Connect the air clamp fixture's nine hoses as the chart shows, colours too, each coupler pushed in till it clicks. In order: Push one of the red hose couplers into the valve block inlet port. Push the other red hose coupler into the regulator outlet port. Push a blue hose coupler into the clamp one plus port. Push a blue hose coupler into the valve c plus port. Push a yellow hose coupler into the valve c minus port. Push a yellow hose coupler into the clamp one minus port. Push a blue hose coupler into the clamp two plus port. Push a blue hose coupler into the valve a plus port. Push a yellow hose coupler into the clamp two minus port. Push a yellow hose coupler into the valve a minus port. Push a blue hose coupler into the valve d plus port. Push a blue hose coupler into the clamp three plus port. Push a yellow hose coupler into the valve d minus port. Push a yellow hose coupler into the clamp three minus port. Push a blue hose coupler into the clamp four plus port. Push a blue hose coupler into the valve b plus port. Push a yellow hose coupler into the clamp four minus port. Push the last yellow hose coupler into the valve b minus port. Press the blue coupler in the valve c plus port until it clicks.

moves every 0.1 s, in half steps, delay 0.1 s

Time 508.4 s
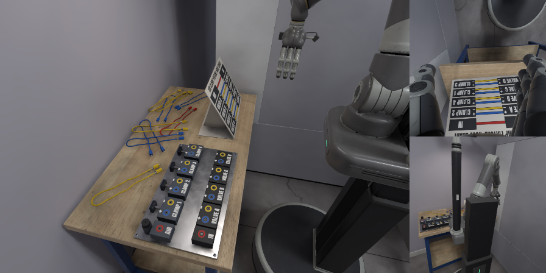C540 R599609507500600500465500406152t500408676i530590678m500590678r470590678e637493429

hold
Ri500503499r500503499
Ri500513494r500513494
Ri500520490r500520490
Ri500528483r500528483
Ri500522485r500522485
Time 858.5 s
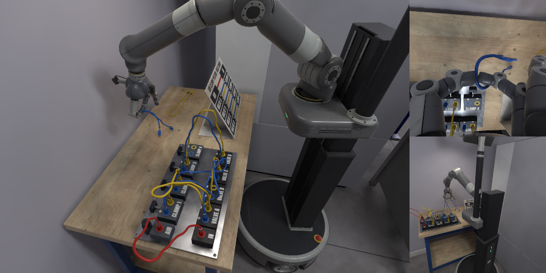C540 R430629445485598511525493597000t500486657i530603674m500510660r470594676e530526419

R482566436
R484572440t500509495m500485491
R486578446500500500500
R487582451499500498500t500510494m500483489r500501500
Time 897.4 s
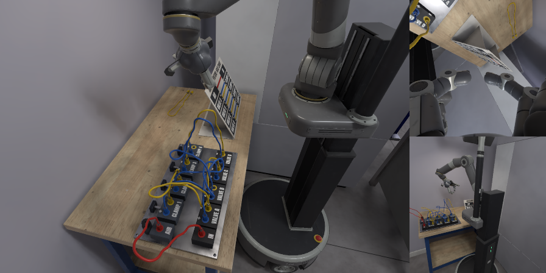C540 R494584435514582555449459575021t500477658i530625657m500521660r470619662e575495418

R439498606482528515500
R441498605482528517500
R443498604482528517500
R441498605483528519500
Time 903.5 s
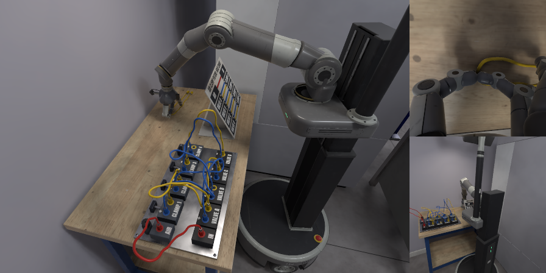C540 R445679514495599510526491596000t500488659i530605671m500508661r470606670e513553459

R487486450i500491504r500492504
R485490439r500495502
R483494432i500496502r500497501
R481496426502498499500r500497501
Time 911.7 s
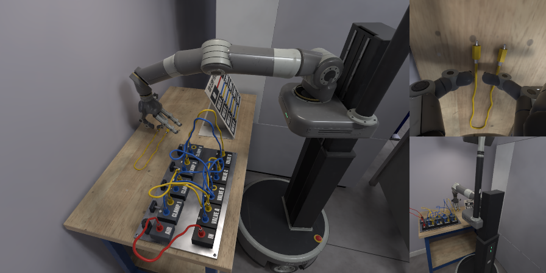C540 R432676476507600499597493476013t500481657i530624657m500517659r470625657e508569434

R501528502t500506498i500494505m500491496r500495504
R500522500t500501500i500499500m500498500r500503497
R500514500t500499501i500505496m500503502r500503497
R500508500i500505496
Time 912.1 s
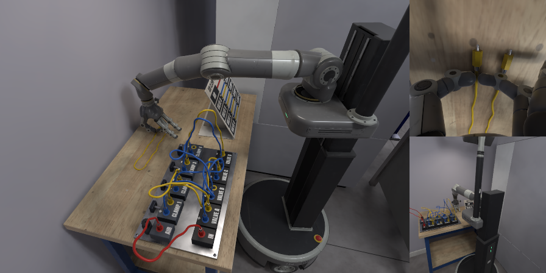C540 R432682476507600499597493477001t500485656i530618663m500510657r470617664e507573435

Ri500505496m500504502r500503497
Rt500499501i500504496
Ri500503497r500505496
Ri500503497r500506495
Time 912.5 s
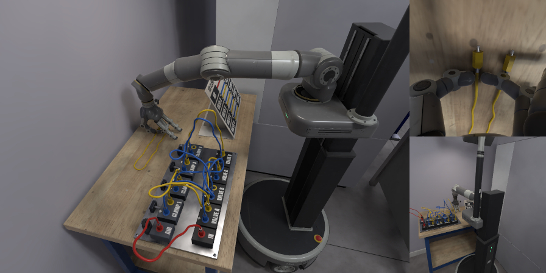C540 R432683476507600499597493477009t500483657i530622659m500515660r470615665e507573435

Rt500505500i500503497m500496500r500509492
Rm500495500
Rt500505500m500495500
Rt500504500m500495500
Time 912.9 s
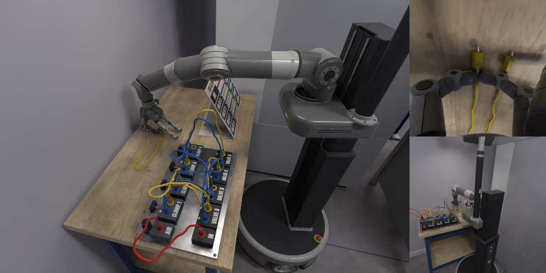C540 R432683476507600499597493477002t500486658i530621660m500512660r470620661e507573435

Rt500504500m500495500
Rt500504500m500494500
Rt500500499m500498498
Rt500507495i500502498m500487492r500502498
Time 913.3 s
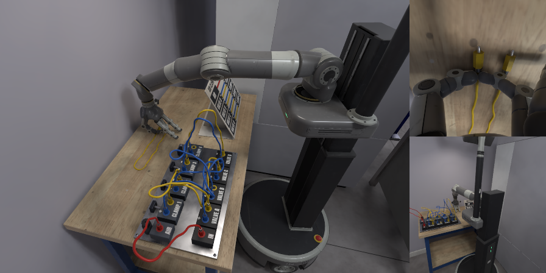C540 R432683476507600499597493477000t500488659i530621660m500510662r470621661e507573435

Rt500514490i500498501m500477484r500499501
R500496500t500519488i500495504m500471479r500495504
R500488500i500493505r500493505
R500480500i500495504r500492506
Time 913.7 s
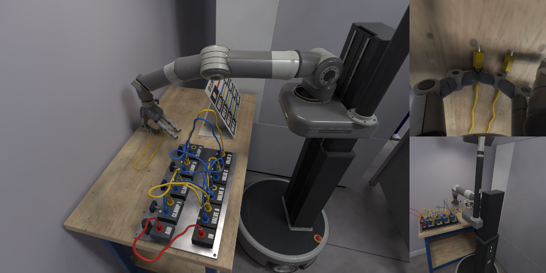C540 R432683476507600499597493477000t500488659i530614666m500510661r470617664e507573435

R500474500t500518487i500497502r500492505
R500466500r500492505
R502462499i500500499r500494504
R502468499i500501499r500493504
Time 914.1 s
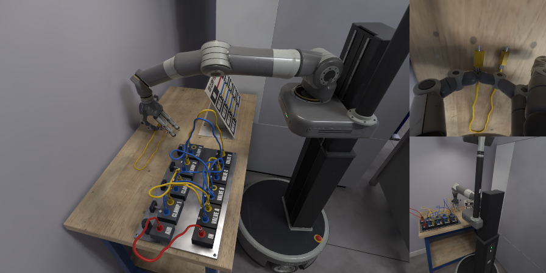C540 R432676476506600499597493477000t500488659i530606671m500510661r470607671e508569434

R500478500
R500488500r500497502
Rr500497501
hold
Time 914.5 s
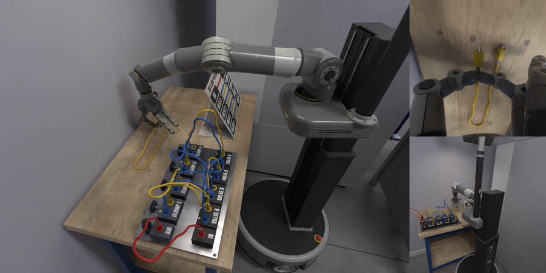C540 R432672476507600499597493477000t500488659i530603673m500510661r470602674e509566434

Rr500499500
R502498499498498501500r500497501
R518490485488496502500r500496502
R540480467475492502500
R560470452465486502500r500497501
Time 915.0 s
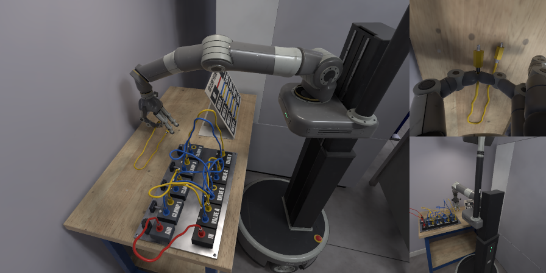C540 R434671475506600495597493479000t500488659i530603673m500510661r470597675e509563434

R573464441456482500500
R580460437451482498500
R580460432448482497500
R582460431447482495500
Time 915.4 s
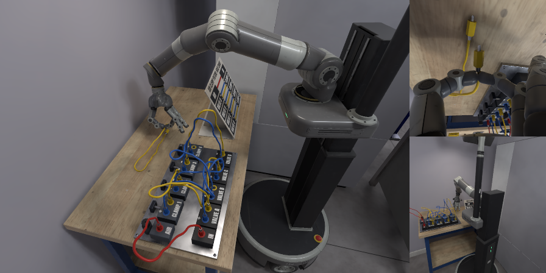C540 R449664462507594466599490493000t500488659i530603673m500510661r470594676e514547439

R582460431446482491500
R582460430445482489500
R580464430447482487500
R573470435452484485500
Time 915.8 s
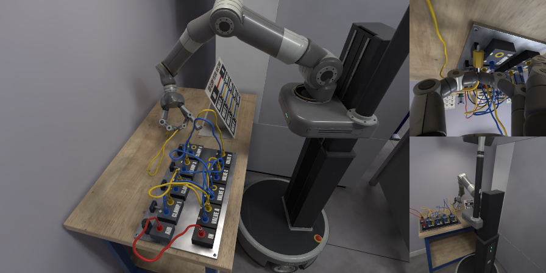C540 R467655445517573434599486511000t500488659i530603673m500510661r470594676e518539449

R565482442459486486500
R546504457471490489500
R528524471481494494500
R513534483
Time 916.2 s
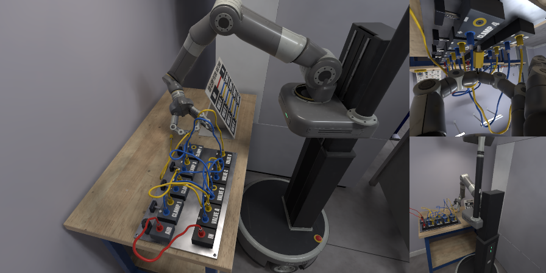C540 R481651432530550419596483524000t500488659i530603673m500510661r470594676e517541456

R504536492m500471478
R501526497499500498500
R502514499
R500506500
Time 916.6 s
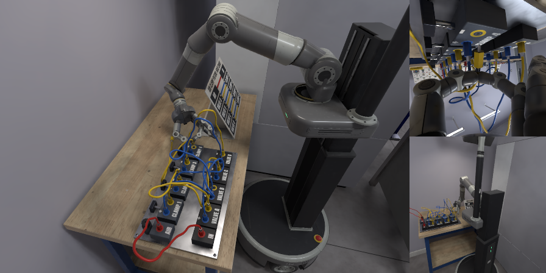C540 R483657430531546417595483526000t500488659i530603673m500510661r470594676e515548457

hold
R500500500
hold
hold
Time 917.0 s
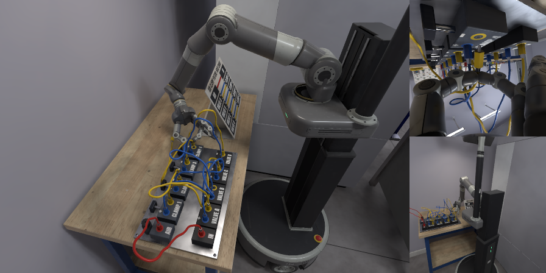C540 R483658430531546417595483526000t500488659i530603673m500510661r470594676e514548457

hold
R501506496
R501514491
R502514493
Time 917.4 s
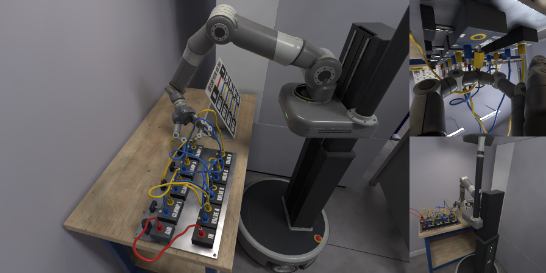C540 R483659430531547417595483526000t500488659i530603673m500510661r470594676e514548457

R502510499
R501508502
R500508500
R500508500
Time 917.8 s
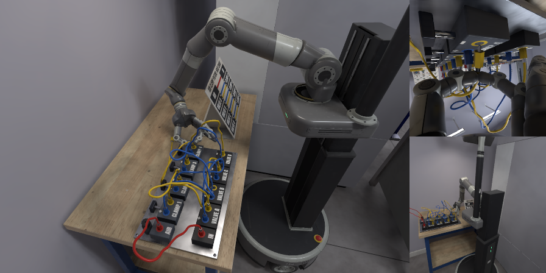C540 R483661429531546417595483526000t500488659i530603673m500510661r470594676e513550457

R501506502
R500502513
R502498525
R503498533
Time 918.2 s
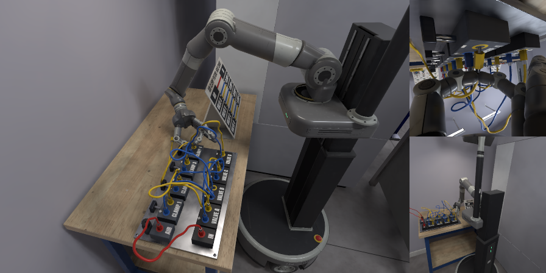C540 R483662429531546417595483526000t500488659i530603673m500510661r470594676e513551457

R501502534
R500510525
R500516513
R501518502
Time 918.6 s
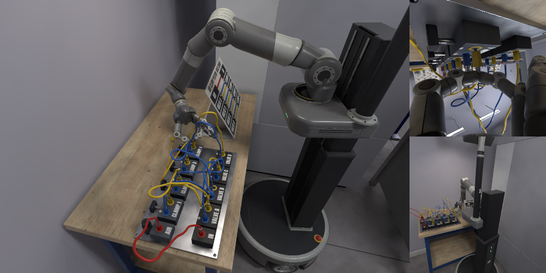C540 R483662435531546417595483526000t500489658i530603673m500510661r470594676e514552461

R502518495
R502518495
hold
hold
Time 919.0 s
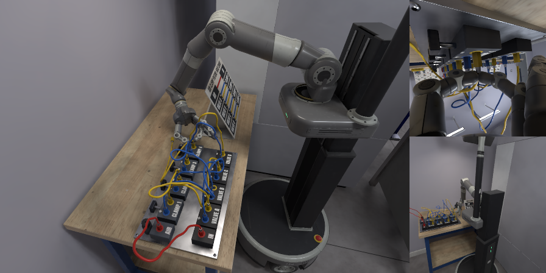C540 R483663435531546417595483526000t500489658i530603673m500510661r470594676e513553461

hold
Rt500517488i500506496m500471479r500501500
Rt500511492i500510494m500479485r500508496
Rt500498497i500516488m500497494r500517491
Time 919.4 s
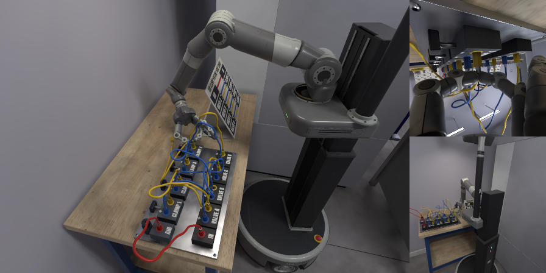C540 R483663435531546417595483526000t500489658i530603673m500510662r470594676e513553461

Rt500489500i500512491m500509498r500522487
Rt500488500i500514489m500512499r500520487
Rt500489501m500512501r500515488
Rt500495500m500506501r500508493
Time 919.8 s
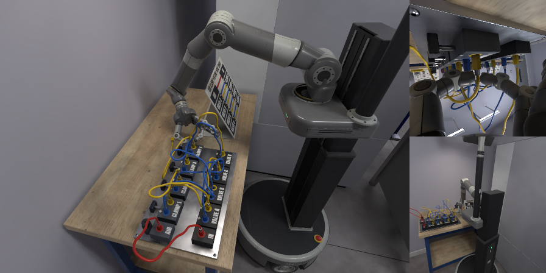C540 R484664435531547417595483526012t500481658i530619662m500516659r470616664e513554461

Rm500501500
hold
Rm500499500
hold
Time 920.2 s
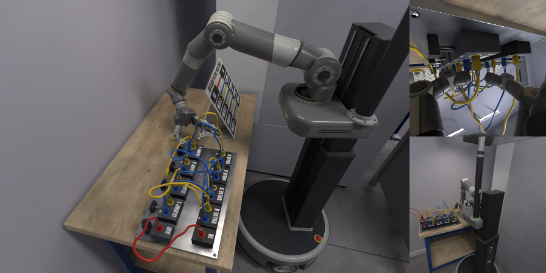C540 R484664435531547417595483526022t500476657i530624657m500522660r470621660e513554461

hold
R498496505
R495490510
R492482520
R489474529t500501500
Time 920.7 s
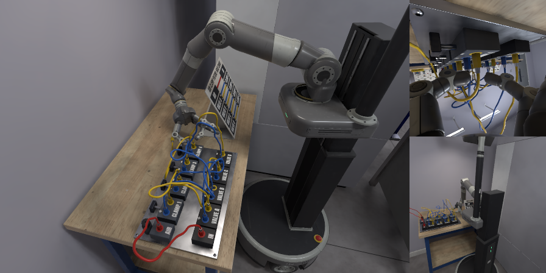C540 R483663437531546417595483526022t500476657i530624657m500521660r470621660e513553461

R483468536506496498500
R476464536515492495500
R469464528526488491500
R464470519537486490500
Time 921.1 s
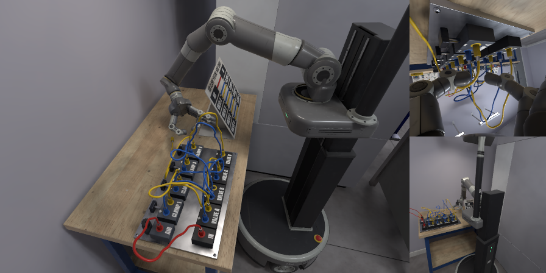C540 R478656445536552423593478528021t500477657i530624657m500521660r470621660e514551462

R460480514545484491500
R456486513549484494500
R453492512551486499500
R455498511553488505500
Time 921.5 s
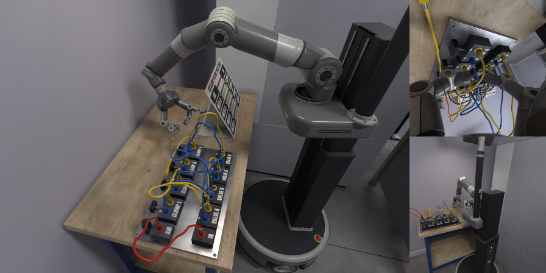C540 R469651449546572449589463528021t500477657i530624657m500521660r470621660e513549451

R460508512551492514500
R465518510550494521500
R473528507547494526500
R476538504545496531500
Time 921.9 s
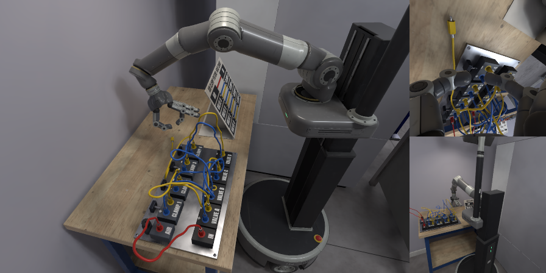C540 R461654452539590482591464519021t500477657i530624657m500521660r470621660e514547434

R480548505538498538500
R485550505533498540500
R491550503524498534500
R494548502517500526500
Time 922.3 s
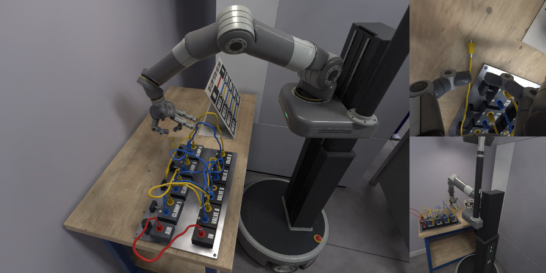C540 R456665454515599507598484514021t500477657i530624657m500521660r470621660e520542416

R497538503510500516500
R499526503
R501512502
hold
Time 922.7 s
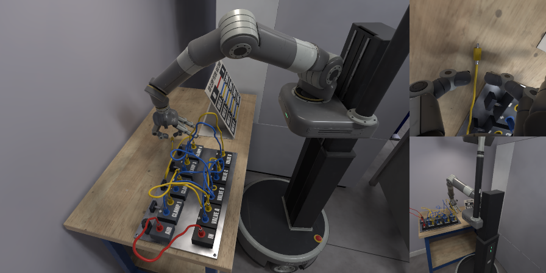C540 R455672454506599512599493513021t500477657i530624657m500521660r470621660e522544410

R502500499
hold
R500504500t500503500m500496500
R502518499500502500500t500504500
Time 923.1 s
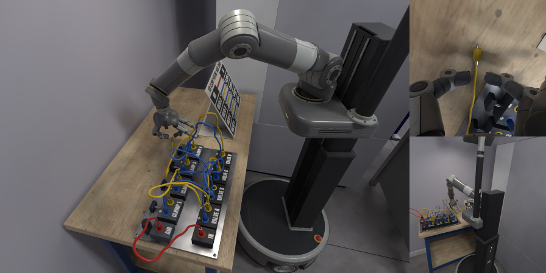C540 R455672454505599513599493513021t500477657i530624657m500521660r470621660e522544410

R504532499m500496500
R504536499501502502500t500499500m500499500
R504534499501502502500t500503498i500499501m500493497r500502498
R503528497t500502500i500500499m500498500r500504497
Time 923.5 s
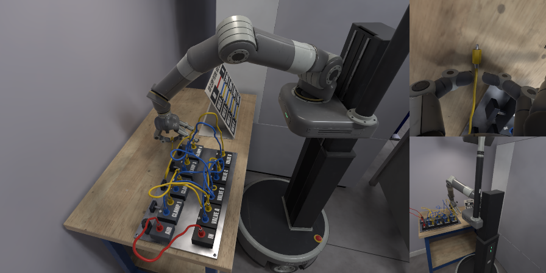C540 R456679454505599513599493512014t500480657i530624657m500517660r470621660e520547410

R500522500t500503499i500499501m500494498r500503498
R501514502t500508496i500496504m500488494r500499500
R500508500t500501500i500502498m500498500r500501498
R500504500t500499502i500503497m500505503r500503497
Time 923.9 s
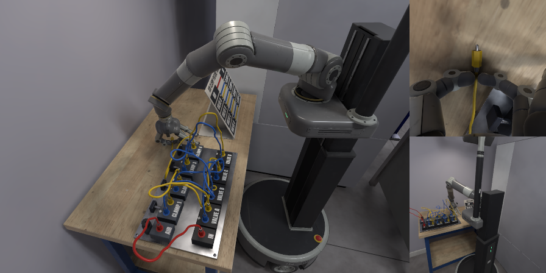C540 R456683454505599513599493512000t500485655i530621660m500508656r470620661e519550410

Rm500509505r500508493
Rm500506503
Rm500502501r500505496
Rr500501499
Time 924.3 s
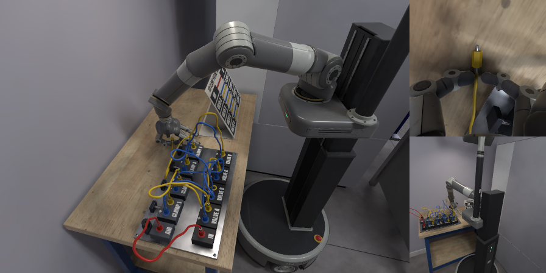C540 R456684454505599513599494512010t500483658i530624657m500516660r470625657e519551410

Rt500506500m500495500
Rt500505500
Rt500505500m500495500
Rt500504500m500494500
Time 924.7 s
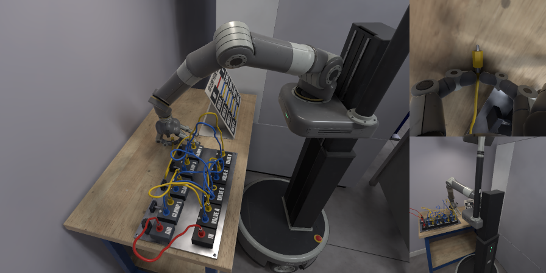C540 R456683454505599513599494512003t500486658i530625657m500512661r470625657e519550410

Rm500494499
Rt500500499m500498498
Rt500507496i500497503m500488493r500497502
Rt500513491i500493506m500478485r500494505
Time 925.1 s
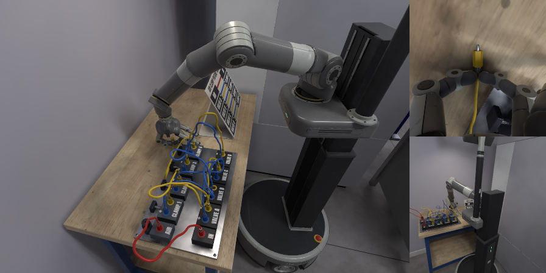C540 R456683454505599513599494512002t500486659i530625657m500512661r470625657e519550410

Rt500518488m500471479r500493506
Ri500492506m500474481r500492506
Rt500515490i500492506m500476483r500492506
Rt500512493i500492506m500481488r500492506
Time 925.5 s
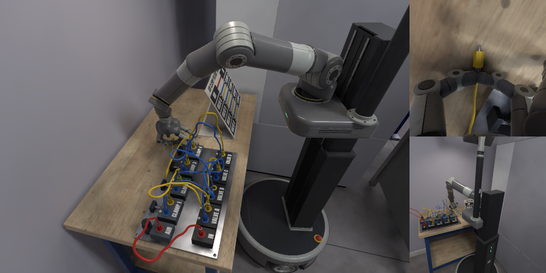C540 R456683454505599513599494512000t500489657i530616664m500507659r470616664e519550410

Rt500510494i500492505m500483490r500492505
Rt500512492i500492505m500481487r500492505
R499498498t500514491i500492505m500478485r500492505
R499492498t500516490i500492505m500476483r500492505
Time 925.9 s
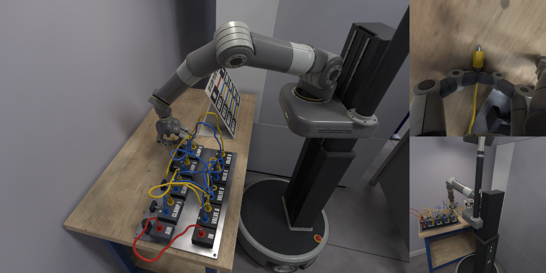C540 R456683454505599513599493512000t500489657i530607670m500508660r470612667e519550410

R499486498t500517489i500493504m500475481r500492505
R497478499i500496502r500492505
R500470500r500492505
R500464500i500499500r500492504
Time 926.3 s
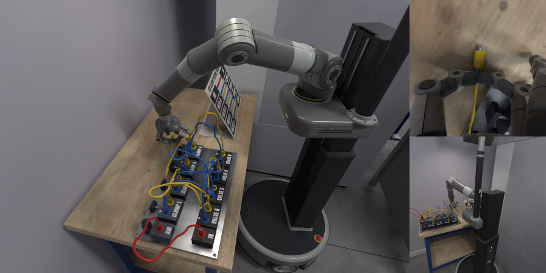C540 R456680454505599513599494512000t500489657i530599675m500508659r470604672e520548410

R500464500t500515490i500498501m500476483r500494503
R500470500t500512492i500496502m500480487r500494503
R500482500t500509495i500494502m500485491r500493503
R500492500t500507496i500497501m500487493r500495502
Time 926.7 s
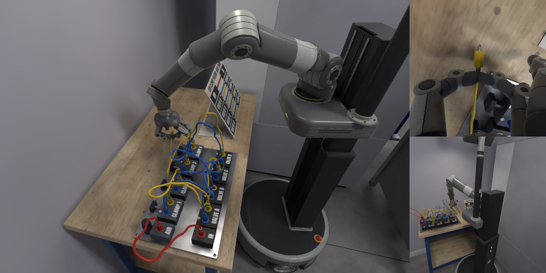C540 R456673454505599513599494512000t500489657i530597676m500508660r470597676e522544409

Ri500498500
Rt500508495r500501499
Ri500501500
R500492500r500502499
R500472500500498500500i500501500
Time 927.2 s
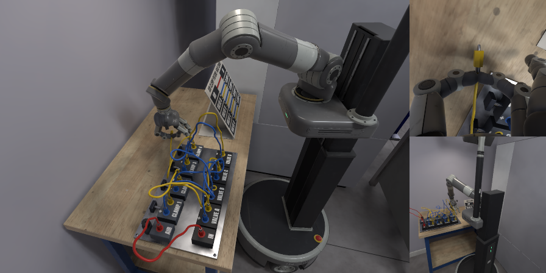C540 R456672454505599513599494512000t500489658i530593677m500508660r470593677e522543409

R497456497500492500500
R494448489498480501500
R488448485499468503500
R484452478499456504500t500510494m500484490
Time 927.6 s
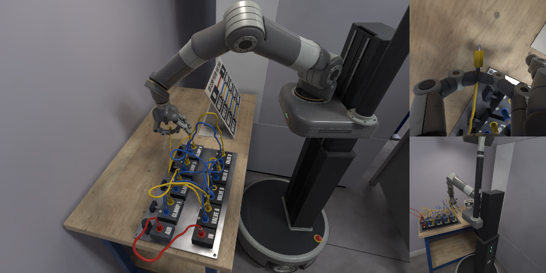C540 R455664453503599513598494519000t500489658i530594677m500508660r470594676e525538409

R481458475498448505500t500512493i500501499m500482488
R481460475498448505500t500513491m500479486
R481460475498448505500t500515490m500477484
R481460475497446503500t500516489m500475482
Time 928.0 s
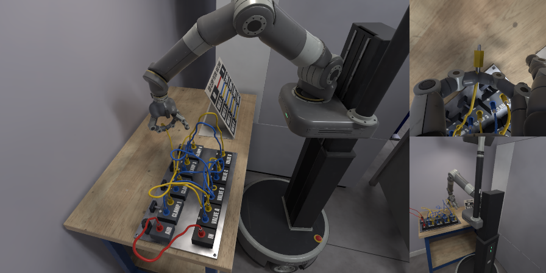C540 R452655448496599512587498549000t500489658i530594677m500508660r470594676e531528412

R481460475495448504500t500517488m500474480
R480460477493448504500
R480460477495448504500m500474481
R479460476494448502500
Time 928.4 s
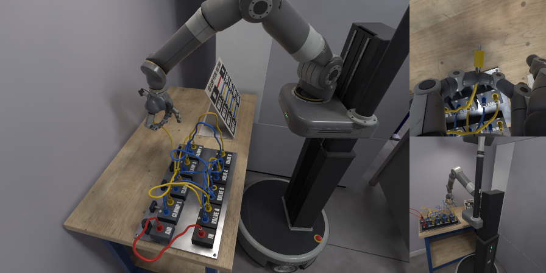C540 R447646442489599506560502580000t500489658i530595676m500507660r470594676e534521419

R480462473494446502500
R482460472494446502500
R488462464494448500500
R493462448495448498500
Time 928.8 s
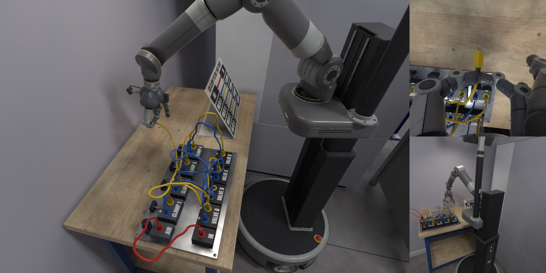C540 R442636436487599496517506598000t500489658i530595676m500507660r470594676e535517426

R499466435497446497500
R506468424499446496500
R509466421501448496500
R510466418501448496500
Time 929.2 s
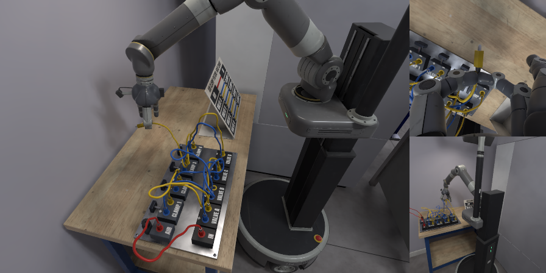C540 R442629422492599489476508597000t500489658i530595676m500507660r470594676e536516428

R509468416501446496500
R509468416501446497500
R509468416503448497500
R511468416503448497500
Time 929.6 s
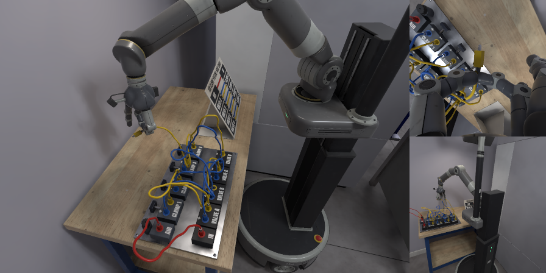C540 R444622405498599488443508582000t500489658i530595676m500507660r470594676e536517424

R512470418503446497500
R516470425505446496500
R528476435507448496500
R543486447511448496500
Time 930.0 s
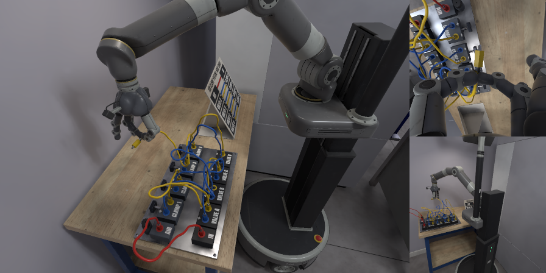C540 R447614385505600493412508548000t500489658i530595676m500507660r470594676e535520418

R556494460514450497500
R565498467516450497500
R569500472518450498500t500516489i500499501m500475482
R571500471519450500500
